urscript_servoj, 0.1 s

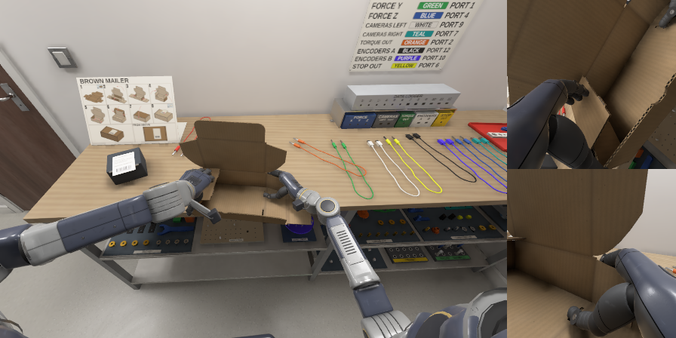R joints 46 21 -52 77 87 -33 -39, 598 -102 904, 37 69 -62, 84 4 54, 48, tips 27 17 123, 21 83 125, 4 76 125, -12 74 122, -27 75 110. L joints 46 75 -99 110 26 -63 47, 529 125 964, 30 20 -93, -87 46 -19, 96, tips 15 18 119, 21 -111 121, 4 -112 122, -13 -113 118, -28 -110 98. Torso joints 605. Base. Head -5 44. Camera 111 -8 1471, 72 -6 -69, -9 -100 0
servoj([0.8033, 0.3656, -0.9134, 1.3501, 1.5241, -0.5758, -0.6741]) # right
rq_move(129) # right
set_thumb([0.027, 0.017, 0.123]) # right
set_index([0.021, 0.083, 0.125]) # right
set_middle([0.004, 0.076, 0.125]) # right
set_ring([-0.012, 0.074, 0.122]) # right
set_little([-0.027, 0.075, 0.110]) # right
servoj([0.7977, 1.3113, -1.7299, 1.9179, 0.4545, -1.0967, 0.8152]) # left
rq_move(0) # left
set_thumb([0.015, 0.018, 0.119]) # left
set_index([0.021, -0.111, 0.121]) # left
set_middle([0.004, -0.112, 0.122]) # left
set_ring([-0.013, -0.113, 0.118]) # left
set_little([-0.028, -0.110, 0.098]) # left
set_torso([0.605])
set_base([0.000, 0.000, 0.0000])
set_head([-0.0888, 0.7678])

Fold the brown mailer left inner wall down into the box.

servoj([0.7914, 0.3641, -0.9073, 1.3284, 1.5499, -0.5660, -0.7237]) # right
rq_move(109) # right
set_thumb([0.015, 0.010, 0.124]) # right
set_index([0.021, 0.082, 0.125]) # right
set_little([-0.027, 0.075, 0.109]) # right
servoj([0.8263, 1.2365, -1.7740, 1.9282, 0.2995, -1.0874, 0.8908]) # left
set_index([0.020, -0.095, 0.125]) # left
set_ring([-0.013, -0.113, 0.119]) # left
set_little([-0.028, -0.110, 0.099]) # left
set_base([0.000, 0.000, -0.0002])
